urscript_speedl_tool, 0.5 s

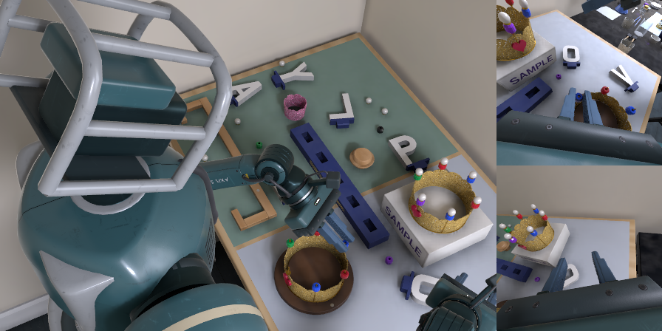R 392 1005 482, 51 59 62, 77 1 -64, 47. L 176 1049 604, 65 64 -41, -55 1 -84, 15. Base. Camera 1145, -1 80 60, 100 1 0

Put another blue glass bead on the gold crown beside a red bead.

speedl(in_tool([0.000, 0.000, 0.000, 0.00, 0.00, 0.00]), a=5) # right
rq_move(147) # right
speedl(in_tool([-0.009, 0.001, 0.008, 0.00, 0.00, 0.00]), a=5) # left
rq_move(255) # left
set_base([0.000, 0.000, 0.000])
